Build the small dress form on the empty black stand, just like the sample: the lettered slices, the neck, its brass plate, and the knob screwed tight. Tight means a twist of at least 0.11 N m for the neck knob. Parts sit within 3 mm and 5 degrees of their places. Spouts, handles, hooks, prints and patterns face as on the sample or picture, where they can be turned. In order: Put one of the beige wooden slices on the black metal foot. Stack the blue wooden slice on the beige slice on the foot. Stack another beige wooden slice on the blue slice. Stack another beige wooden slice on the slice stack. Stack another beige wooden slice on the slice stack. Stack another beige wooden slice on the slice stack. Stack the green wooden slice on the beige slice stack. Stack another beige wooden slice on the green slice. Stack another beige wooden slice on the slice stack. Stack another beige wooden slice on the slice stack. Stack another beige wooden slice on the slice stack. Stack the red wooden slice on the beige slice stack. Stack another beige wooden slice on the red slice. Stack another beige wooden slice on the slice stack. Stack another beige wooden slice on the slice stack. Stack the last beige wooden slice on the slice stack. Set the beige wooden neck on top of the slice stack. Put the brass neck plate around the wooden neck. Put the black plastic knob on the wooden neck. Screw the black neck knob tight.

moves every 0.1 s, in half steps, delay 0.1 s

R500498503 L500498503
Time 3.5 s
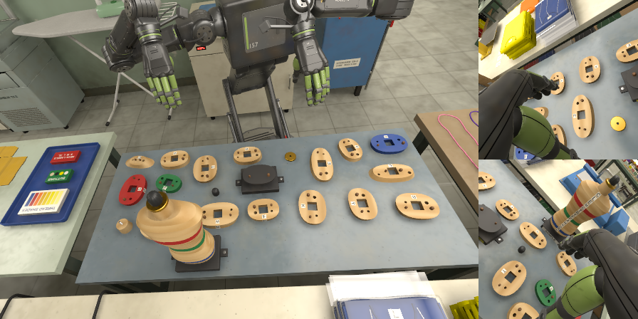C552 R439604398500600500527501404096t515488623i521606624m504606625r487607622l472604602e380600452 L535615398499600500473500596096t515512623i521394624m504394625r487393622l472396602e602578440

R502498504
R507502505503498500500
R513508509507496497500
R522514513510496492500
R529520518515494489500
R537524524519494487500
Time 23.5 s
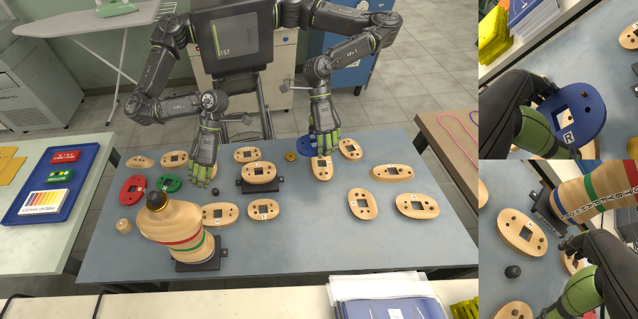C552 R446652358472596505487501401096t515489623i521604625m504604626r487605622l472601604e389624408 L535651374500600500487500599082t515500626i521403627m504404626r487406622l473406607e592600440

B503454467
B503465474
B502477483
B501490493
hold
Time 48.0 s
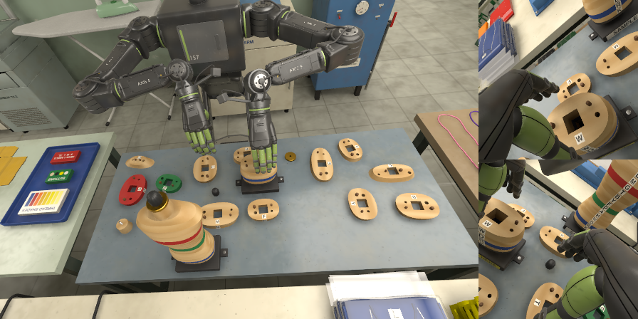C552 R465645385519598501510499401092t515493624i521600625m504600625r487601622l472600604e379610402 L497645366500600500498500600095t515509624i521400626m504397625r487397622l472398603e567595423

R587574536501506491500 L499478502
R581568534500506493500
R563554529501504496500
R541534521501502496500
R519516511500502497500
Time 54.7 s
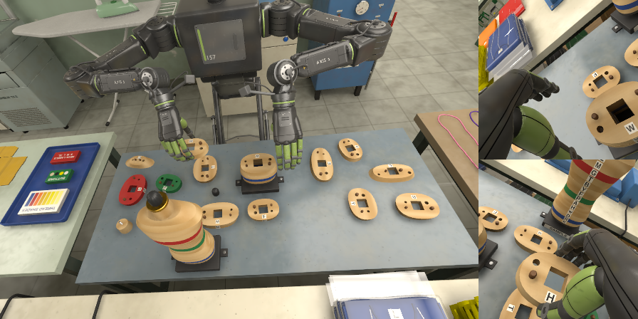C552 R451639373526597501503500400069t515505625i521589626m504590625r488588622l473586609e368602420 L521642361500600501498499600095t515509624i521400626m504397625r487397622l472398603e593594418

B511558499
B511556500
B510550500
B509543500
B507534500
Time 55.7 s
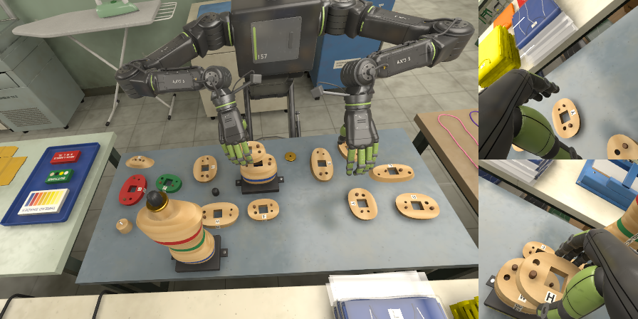C552 R489639366526597501503500400069t515505625i521589626m504590625r488588622l473586609e403602414 L559642354500600501498499600095t515509624i521400626m504397625r487397622l472398603e628594411

hold
hold
hold
hold
hold
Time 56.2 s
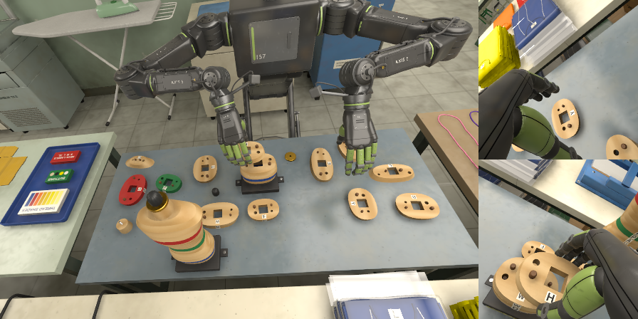C552 R489639366526597501503500400069t515505625i521589626m504590625r488588622l473586609e403602414 L559642354500600501498499600095t515509624i521400626m504397625r487397622l472398603e628594411

R509504501
R522510500
R533520501
R538526502499500502500
R528526502
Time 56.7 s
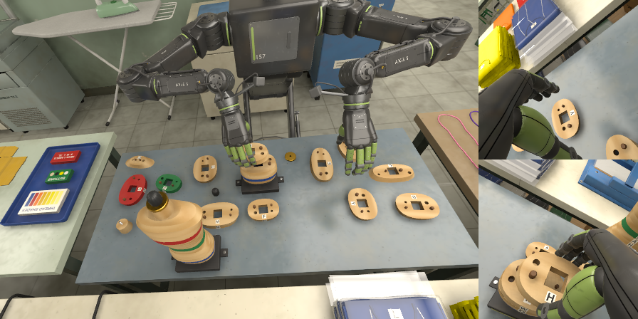C552 R495642366526597501503500400069t515505625i521589626m504590625r488588622l473586609e408605409 L559642354500600501498499600095t515509624i521400626m504397625r487397622l472398603e628594411

R515524503
R505518503
R499514502
R497512500t501536495
R499514502
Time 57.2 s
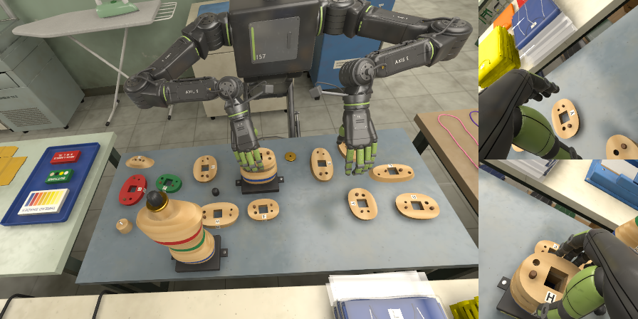C552 R497648366525597501503500400069t515505625i521589626m504590625r488588622l473586609e410608408 L559642354500600501498499600095t515509624i521400626m504397625r487397622l472398603e628594411

R499514502
R499518504
R499524504
R499524504
R499518504
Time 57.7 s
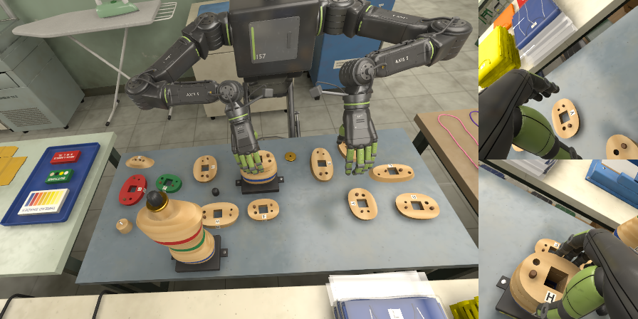C552 R497651365526597500503499400070t516505625i521589626m504590625r488588622l473586609e410610409 L559642354500600501498499600095t515509624i521400626m504397625r487397622l472398603e628594411

hold
hold
R498508503500500500500t499518499i500490500m500494499r500497500 L508506513500508500500t500496500i500501499m500505500r500504500l500503502
R498498503t501500500i500500501m500500501r500500501 L518516527500520500500
R499496504t500498500i500502500m500502500r500502500l500502500 L527524541499534502500t500497500i500500499l500500501
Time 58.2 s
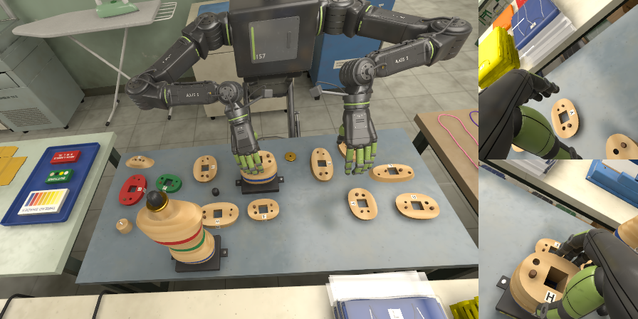C552 R497651365526597500503499400070t516505625i521589626m504590625r488588622l473586609e409610409 L560642355501600501500499600093t515507624i521401626m504399625r487398622l472399604e629594412

Rt499496500i500504500m500504500r500504500l500504500 L533526550499546502500r500502500l500501501
R500498503t499492500i500507500m500510500r500513499l500510497 L534526553500552500500
Rt499492500i500509500m500509500r500511500l500510496 L529526549500554500500t500499500i500493498
Rm500505499l500509496 L527526545500556503500t500494501i500494498m500501500
R499494502r500501500 L528524544500558503500t501500500i500496498m501500500
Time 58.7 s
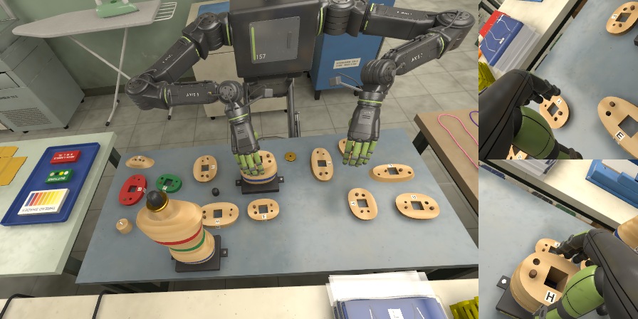C552 R497651366526597500503499400091t515494625i522600626m504600626r488600622l472597606e409610409 L569651369500600501546499589086t515504624i520403627m504402625r487401622l472401605e644598434

R499476502e501482496 L529524542500558500500t500501500i501498499
R494454501498498499500e493472500 L526524543498556499500
R474436502497488500500e476462517 L527524545499556502500
R452430503495476504500 L528526547499558502500i500496498
R432450504491464503500 L529526549499556502500i500496498
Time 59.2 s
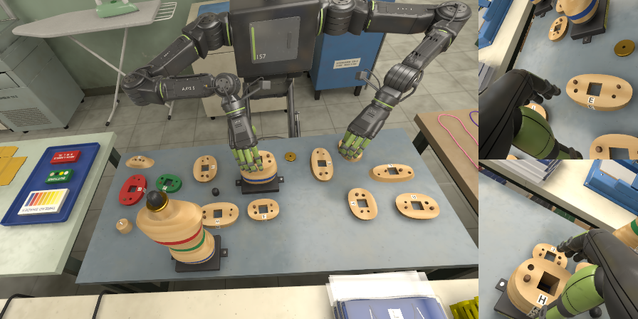C552 R494640366525597500509497400092t515494625i522601626m504600625r488600622l472601604e404602413 L577658380500600500585500553085t515504625i521405627m505402625r487401622l472401605e648598446

R423478505489452505500 L529528552500552500500t500497500i500493498m499501500l500498499
R425498506489444505500 L527524545498540499500t500492501i500496499m500502500
R431504505489442505500 L520518534498526499500t500487501i500499500m500504500
R436506504488444506500 L512508518500514500500t500504500i500499499m500499501l500502501
R441510505488444506500 L503502507t500508499i500497498m500498500l500502501
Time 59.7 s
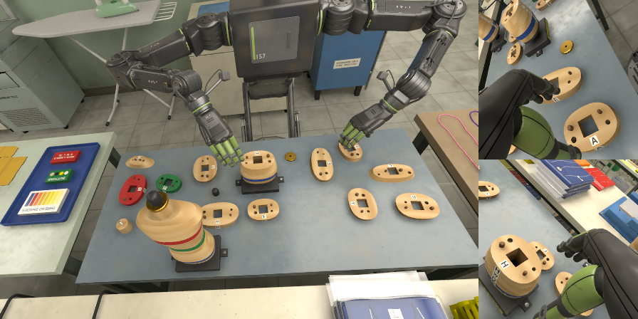C552 R475636367521598500553489416092t515494625i522601626m504600625r488600622l472601604e390599433 L584665392500600499598500519076t515495626i521403627m504405625r487401622l472400604e650598452

R443514504489442505500
R446516504491440503500
R451518505491440506500
R452518506491442506500
R455518505492442504500
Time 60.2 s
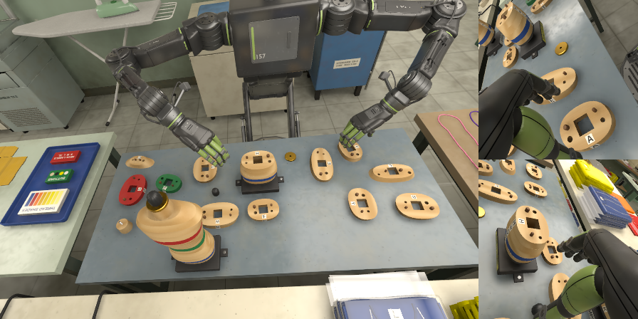C552 R461640367516599500586486452092t515494625i522601626m504600625r488600622l472601604e389600438 L584665392500600500598500518086t515504624i521404627m504403625r487401622l472401605e650598452

R455520505492440504500
R453522504494440505500
R453522504494442505500e516504467
R455522505494442505500
R455522505494442505500
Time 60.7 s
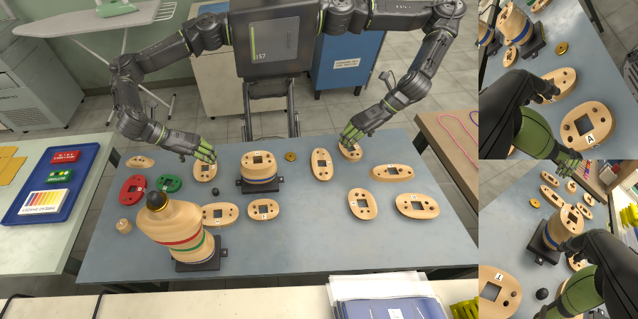C552 R447647368511599500599489510092t515494625i522601626m504600625r488600622l472601604e392604430 L584665392500600500598500518086t515504624i521404627m504403625r487401622l472401605e650599452

R453524504495442507500
R452524503495442507500
R452524503495442507500
R449526503497442505500
R445526506498442506500
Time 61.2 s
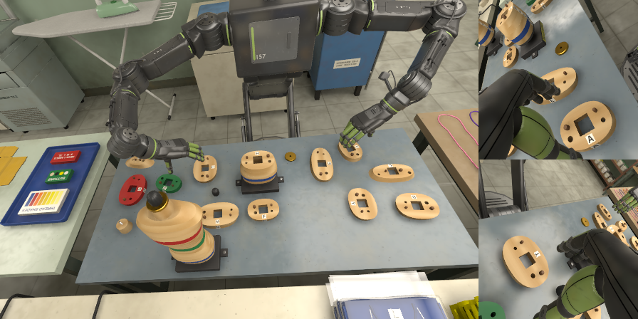C552 R433654368506600500579495561092t515494625i522601626m504600625r488600622l472601604e398606421 L584665392500600500598500518086t515504624i521404627m504403625r487401622l472401605e650599452

R442528506498444506500e517496475
R439530504498446506500e515490479
R436532504499448504500e513490482
R446528504499460504500
R459520503499474504500
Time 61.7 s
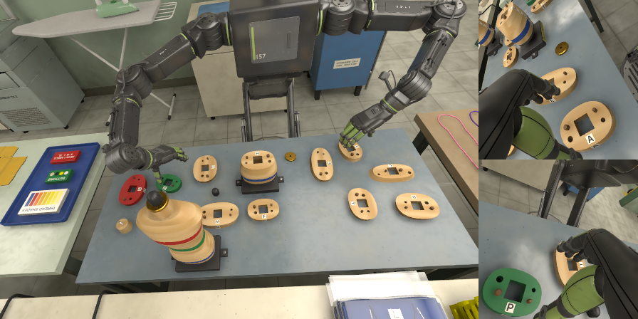C552 R418662369502600500543499590092t515494625i522601626m504600625r488600622l472601604e401605416 L584665392500600500598500518086t515504624i521404627m504403625r487401622l472401605e650599452

R479508502500486503500
R493502503
hold
hold
L499520504500498500500
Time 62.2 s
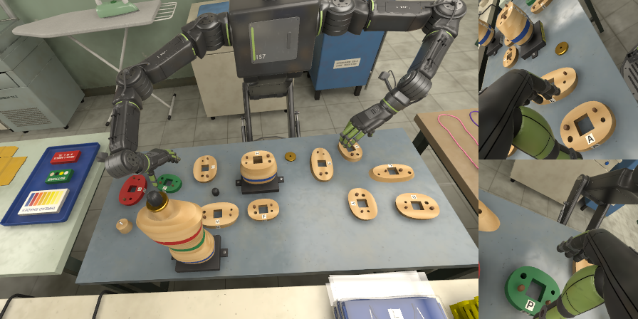C552 R412665369500600501532499595092t515494625i522601626m504600625r488600622l472601604e402605415 L584665392500600500598500518086t515504624i521404627m504403625r487401622l472401605e650599452

L498542506500496500500
L499554504e498504486
L499558502500498500500
L499550502
L499538504
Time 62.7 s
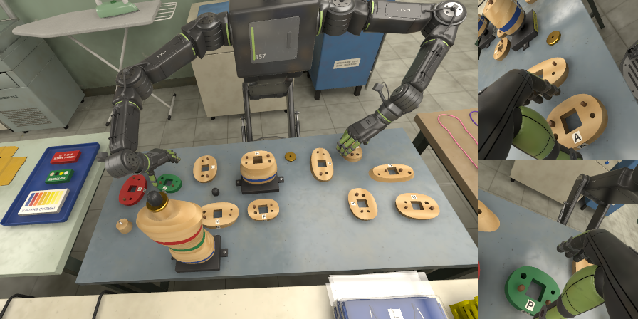C552 R412665369500600501532500595092t515494625i522601626m504600625r488600622l472601604e402605415 L583679392500600501598500521086t515504624i521404627m504403625r487401622l472401605e649601448

L500518503
hold
hold
hold
Lt500488500i500504498m500512500r500511500l500508503
hold
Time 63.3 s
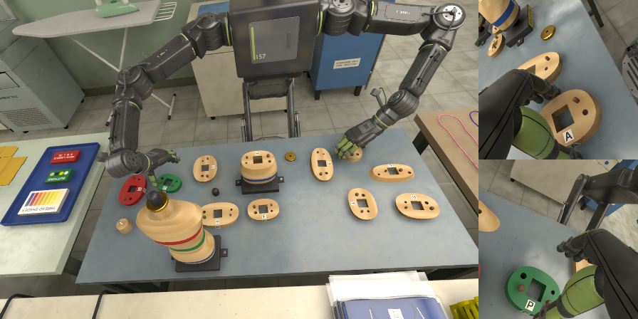C552 R412665369500600501532500595092t515494625i522601626m504600625r488600622l472601604e402605415 L583681393500600500598500521082t515501625i521404627m504406625r487404622l472404606e649602448

Lt500489500i500505498m500512500r500510499l500507503
Lt500502500i500508499m499500500l500508501
Lt500494500i500502500m500502500l500504501
Lt501478499i500507501m500505500
Lt502464495i500512501m500509499
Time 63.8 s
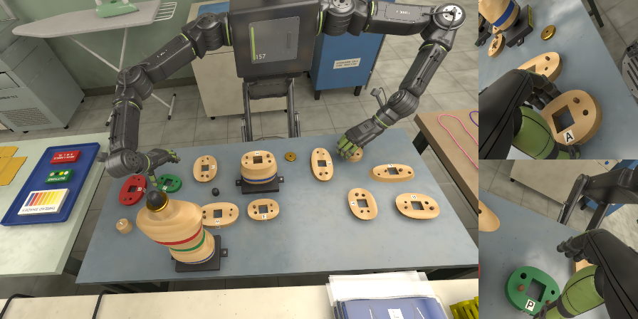C552 R412665369500600501532500595092t515494625i522601626m504600625r488600622l472601604e402605415 L583681393500600500598500521068t516494625i521410625m504411625r487414621l472413609e649602448

Lt502463494i500517500m500512498
L499488502t501464493i500520499m501515498r501506500l500501500
L499466502i500521499m501516498l500502500
L502434501500498500500
L500402503500496500500
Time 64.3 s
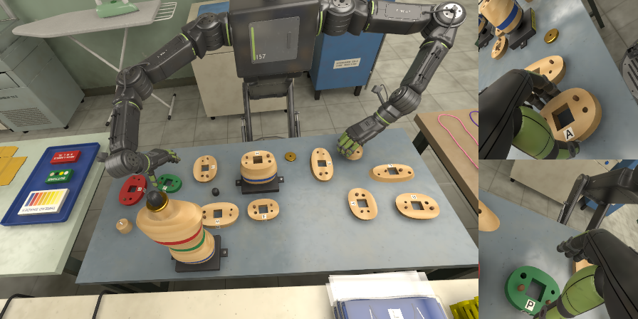C552 R413665369500600501532499595092t515494625i522601626m504600625r488600622l472601604e402605415 L584674392500600500598500521066t516492625i521410626m504411626r488415621l472415609e649600450

L499384504500486500500
L498378503501474498500
L487384498501466498500
L465394490500462500500
L441416483500458500500
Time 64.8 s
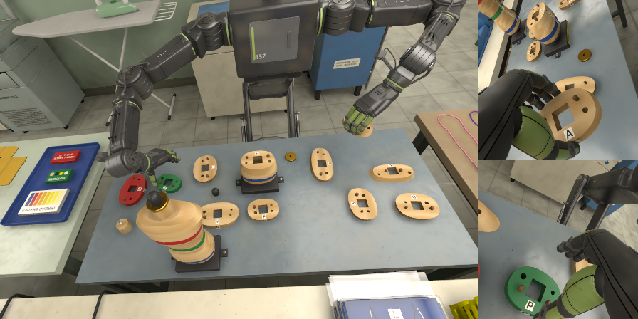C552 R413665369500600500532500595092t515494625i522601626m504600625r488600622l472601604e402605415 L580643391500600500589500545066t516492625i521410626m504411626r488415621l472415609e651595457

R500498500 L418446474501454498500
L404470470501452498500e473484396
L400488469500450500500
L400498469499450502500
L400500469499450502500
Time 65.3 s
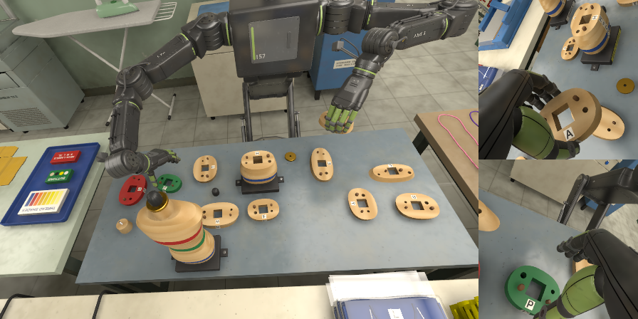C552 R413665369500600501532500595092t515494625i522601626m504600625r488600622l472601604e402605415 L555635383501600500562500579066t516492625i521410626m504411626r488415621l472415609e641591428

L399500471499450502500
L397500470499450502500e383482377
L395500468500452500500
L392498469500456500500
L392500469499460502500
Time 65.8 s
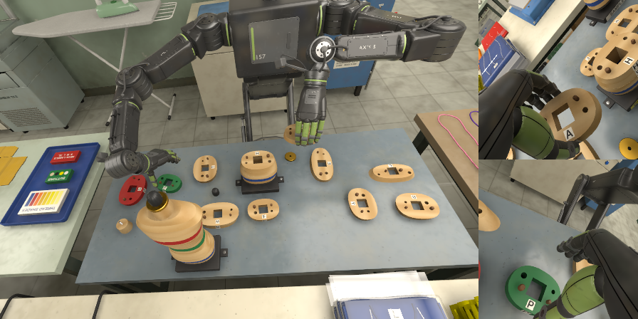C552 R412665369500600501532500595092t515494625i522601626m504600625r488600622l472601604e402605416 L526636373501600500522499598066t516492625i521410626m504411626r488415621l472415609e608587397

L392500469499462502500t499464493
L406500474500470500500
L429498482500482500500
L460498491497490500500
L487498498
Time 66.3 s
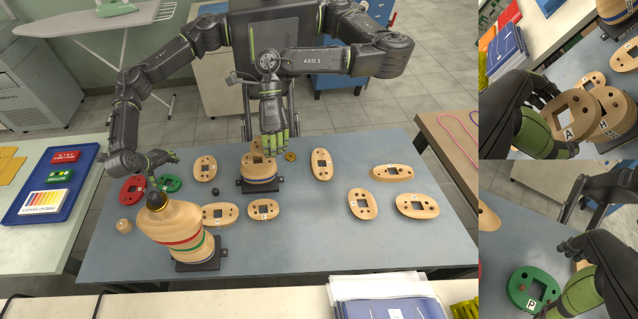C552 R412665369500600501532499595092t515494625i522601626m504600625r488600622l472601604e402605416 L504636367501600501498499600066t516492625i521411626m504411626r488415621l472415609e582588389

hold
hold
hold
hold
hold
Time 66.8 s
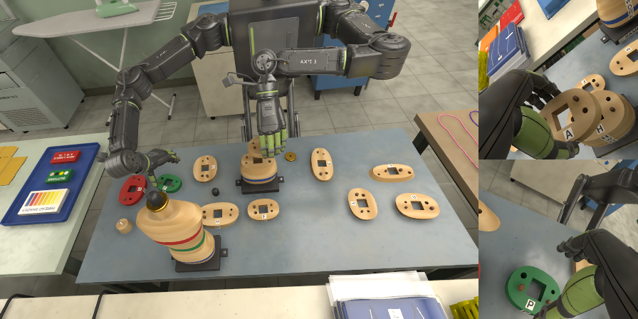C552 R412665369500600501532500595092t515494625i522601626m504600625r488600622l472601604e402605416 L504636366500600500498500600066t515492625i521411626m504411626r488415621l472415609e580588388

L503498502
hold
hold
hold
R501514496t500503500i499499500m500496501r500496500l500497502 L494504498499502502500
R497534491 L485510497e484502499
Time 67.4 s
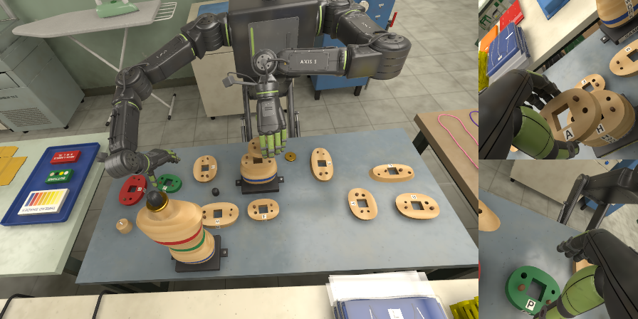C552 R412666368500600500532500595090t515495625i521600626m504600625r488599622l472600605e403606415 L503637366500600499498501600066t515492625i521411626m504411626r488415621l472415609e580588388

R497546491i500498499m500497500 L478520497499504502500e480506498
R501550496i500497499 L473528496498504503500
R502544501t500501500i500501500 L481528499
R500534503t500509501i500498501m500497500 L492522501
R500516503t500502500i500497500m500499500 L499516502
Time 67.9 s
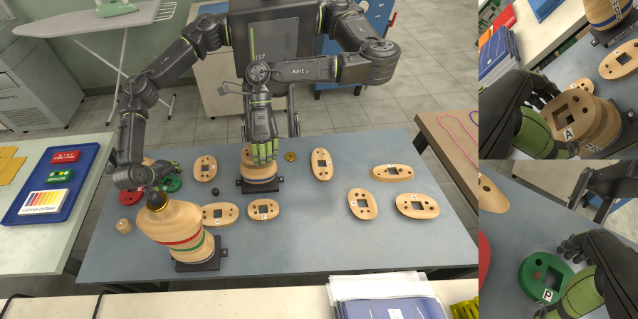C552 R411679367500600501532499595083t515499625i521598626m504596625r488597622l472598606e407611412 L498644365499600498500502600066t515492625i521411626m504411626r488415621l472415609e575591388

R503502502498498499500t500506501i500493500m500498500 L502514501
R503496502t500495499i500501499m500502500 L502512501
L502512501
L500514503
Ri500501500 L503518502
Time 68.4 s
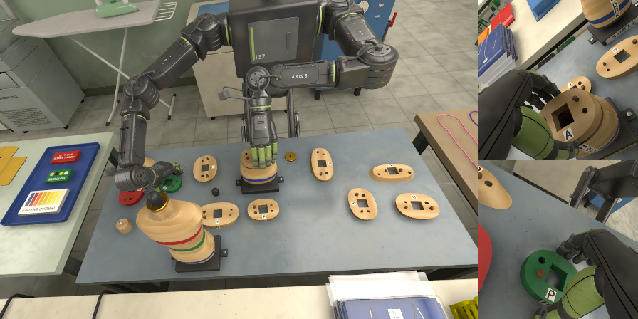C552 R412679367500600500531500595084t515498625i521596625m504596625r488597622l472598606e407612412 L497647365498600498500502600066t515492625i521411626m504411626r488415621l472415609e575594388

L503522502t502464493i499519499
L503522502
L503518502
hold
Lt503463493m500513498r500505500
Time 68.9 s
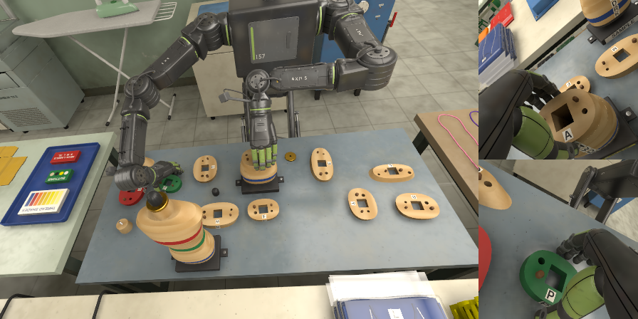C552 R412679367500600500531500595084t515497624i521597625m504597625r488597622l472598606e407612412 L497649365498600498500502600066t515493624i521411626m504412625r487415621l472415609e575595388

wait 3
Lt503464494i500517500m501512499
R503496500
hold
hold
R500498500 Lt503463493i500518499
hold
Rt500512500i500488500m500488500r500489500l500493503 L503512502t501481498i500509500m500507499r500503500
L500502503500500500500t500500501i499500500m500501500r500500501
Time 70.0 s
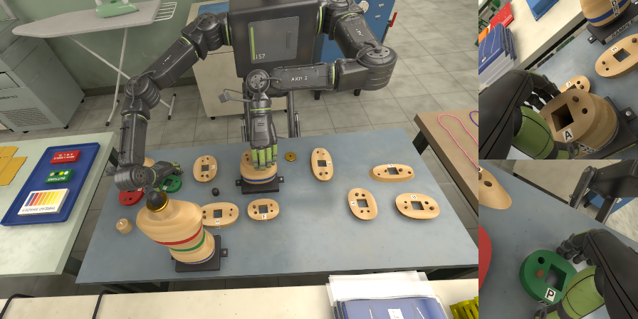C552 R412679367500600500531500595079t515500625i521593626m504594625r488594622l472596607e407612412 L497649365498600498500502600067t515493624i521411626m504412625r487415621l472415609e575595388

Rt500511500i500489500m500488500r500489500l500491503 L500496503t500502500i500498500m500498500r500498500l500498500
Rt500504500i500499500m500501500r500497500 Lt500503500i500496500m500496500r500495500
Rt500519499i500493500m500498499 Lt501511499i500489500m500489500r500487500l500488497
Rt501533496i500486499m500494499 Lt501516499i500488500m500488500r500487500l500486495
Rt502535495i499483499m500491499r500495499 Lt500510500i500494500m500493500r500490500
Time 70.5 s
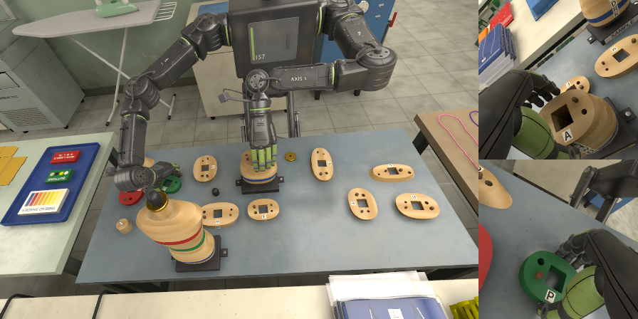C552 R412679366500600500531500595066t515508624i521588625m504588625r488586622l472587610e407612412 L497649365498600498501502600091t515506624i521399626m504401625r487403622l472404606e575595388

Rt502536493i499478498m500486498l500498500 Lt500502500
Rl500496500 L502486501
Rr501494500 L502464501e497474500
R503484502i500478498 L515442513500498500500t500499500
R502462501 L539430535500494500500
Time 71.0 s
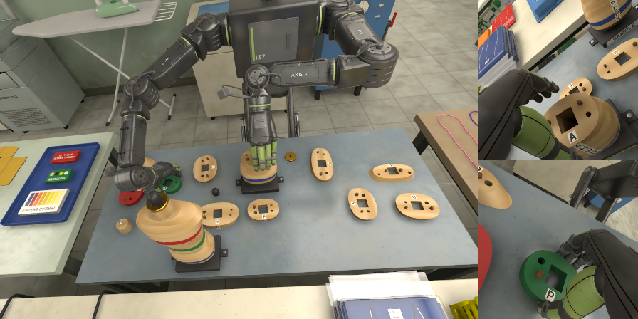C552 R412678366500600500531500595065t516508625i521588625m504588625r488585622l472583610e407611412 L498642366498600498500502600094t515508624i521399626m504399625r487399622l472399604e576590388

R502432501500504500500 L565440553500484500500e541458507
R503404502499514502500e483458507 L584466568500472500500e544436514
R503392502499528502500e480446511 L595486571500462500500e537420521
R503398502500542500500t501534494i500479498m500488499e481450513 L599498564501456498500e533418526
R509412501500552500500e483462517 L601506541504450498500e535424530
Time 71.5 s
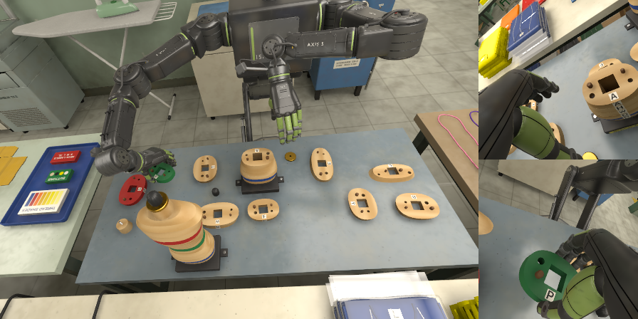C552 R412655367500600500549500587065t516508625i521587625m504587625r488585622l472583610e401600416 L520634382498600497473502596093t515507624i521399626m504399625r487399622l472399604e587573392

R522424500500556500500 L602510510503448500500e544448528
R534434500499558502500t500533494i499480498 L597514480503448500500e543468525
R544444499499560502500 L586516453503448500500e535482520
R550456501500560500500i499481499 L573516437501448498500e526502508
R556468500500558500500t500534494 L566516429501448498500e517518500
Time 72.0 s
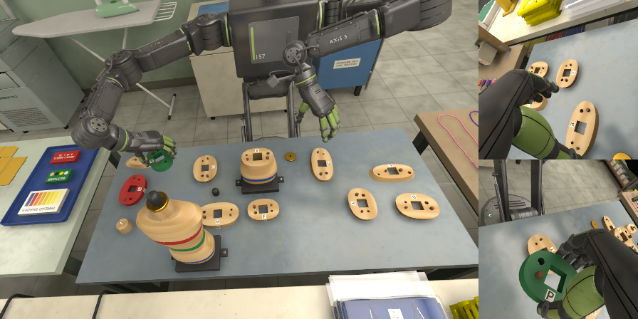C552 R421638366500600500588500548065t516507625i521587625m504587625r488584622l472583610e395595424 L544638374499600499430500572093t515507624i521399626m504399625r487399622l472399604e598565398

R559480500500558500500 L564518425501448498500e515524496
R560486501499560502500 L564516423500448500500e509524494
R560488501497560500500t500535493i500480498m501488498 L565516421500450500500e501524491
R560492501497560500500 L568518420500452500500e495526489
R560494501497560500500 L569520419500456500500
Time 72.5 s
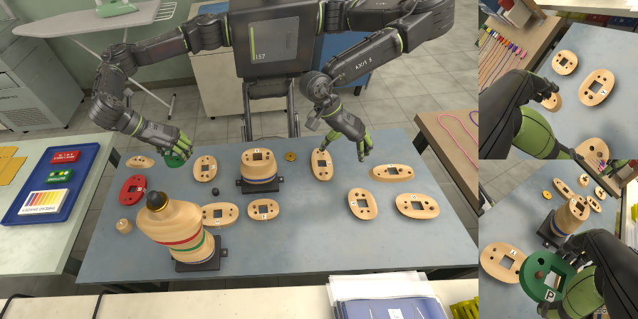C552 R437635366500600500600500494065t515507624i521587625m504587625r488584622l472583610e390594434 L562643353500600500405500531093t515507624i521399626m504399625r487399622l472399604e600572397

R560494501498560499500 L568520416500460500500
R560492501498560499500t500534494i500481498 L560516425498468499500
R560492501499558502500t500533495i499482499m500489499 L546512444498478499500
R560492501499558502500 L527506468497488500500
R563490500498560499500t500531496i499483499m500490499 L511500488
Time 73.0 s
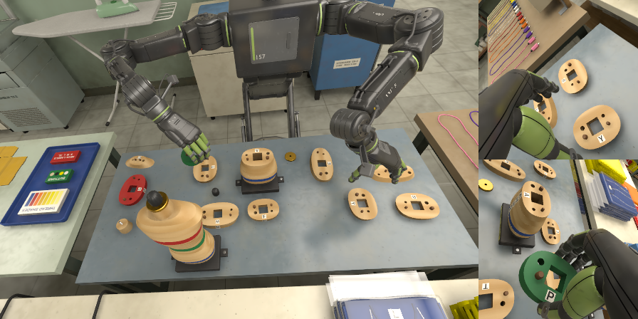C552 R454633366499600500582501443065t515507624i521587625m504587625r488584622l472583610e388593437 L576648335500600501400500505093t515507624i521399626m504399625r487399622l472399604e597579393

R566490500498560499500e510486475 L503498500
R569490499498560499500e521482456
R572490499498560499500t501536493i500481498m501489498e532482440
R576490499498560499500
R580488500498560499500t501537493i500480498m500488498r500495499
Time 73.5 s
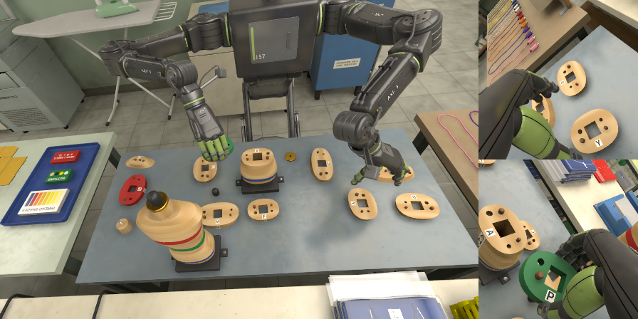C552 R472632366500600500540500408065t515507624i521586625m505587625r488584622l472583610e395589424 L576648335500600500400500505093t515507624i521399626m504399625r487399622l472399604e597579393

R585488501498556499500
R579490502498546499500
R565492501500534500500
R540494501500520500500
R516496501500508500500
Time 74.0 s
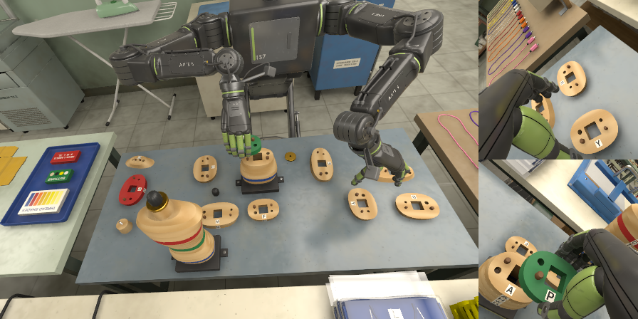C552 R490630365500600500503500400065t515507625i521586625m504587625r487584621l472583610e414584404 L576648335500600500400500505093t515507624i521399626m504399625r487399622l472399604e597579393

hold
hold
hold
R500498503
hold
hold
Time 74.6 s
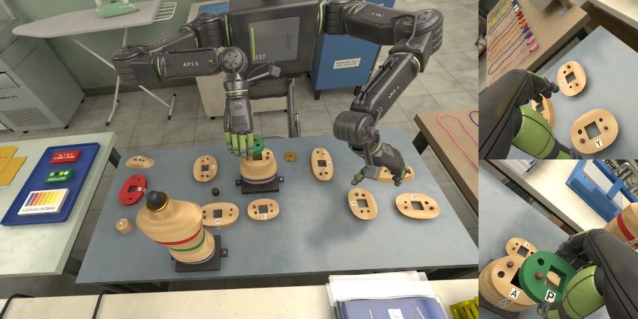C552 R490630365500600500502500400065t515507625i521586625m504587625r487584621l472583610e414584404 L576648335500600500400500505093t515507624i521399626m504399625r487399622l472399604e597579393

R499498504
hold
R500498503
hold
R503500502
R510506502498500499500e506500495
R518512503498502496500e511504491
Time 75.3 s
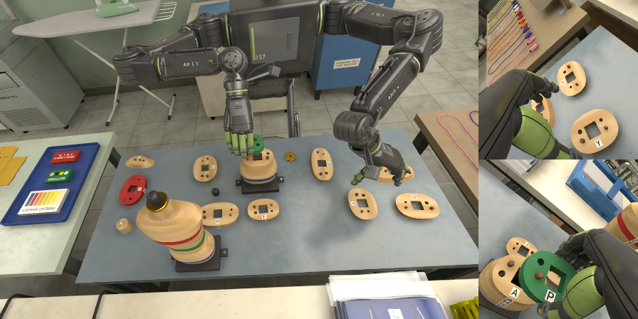C552 R491631365500600500502500400065t515507624i521586625m504587625r487584621l472583610e415584403 L576648335500600500400500505093t515507624i521399626m504399625r487399622l472399604e597579393

R527522504498502496500e518508485
R532532503498500496500
R525530503
R510526502
R503518502
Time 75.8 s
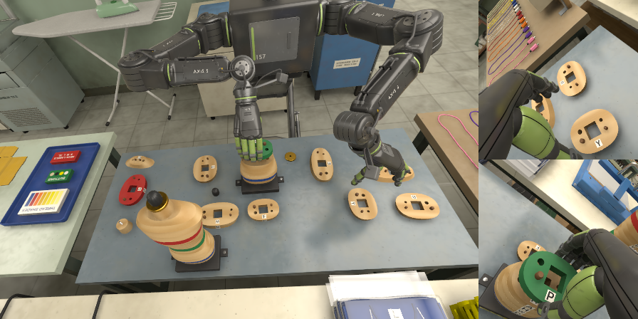C552 R497638366503600499502499400065t515507625i521586625m504587625r487584621l472583610e419588400 L576648335500600500400500505093t515507624i521399626m504399625r487399622l472399604e597579393

R500514503
R499514502
R499514502
R499514502
R499518504
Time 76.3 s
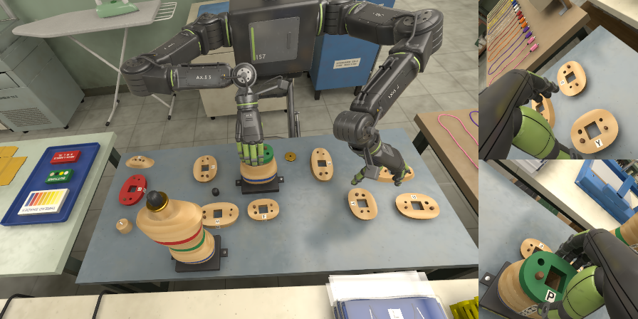C552 R497642365503600498502498400065t515507624i521586625m504587625r487584621l472583610e419590400 L576647335500600500400500505093t515507624i521399626m504399625r487399622l472399604e597579393

R499520504t502536493i499481498r500495500
R500520503
R500518503
hold
Rt502534495i500483499m500490499
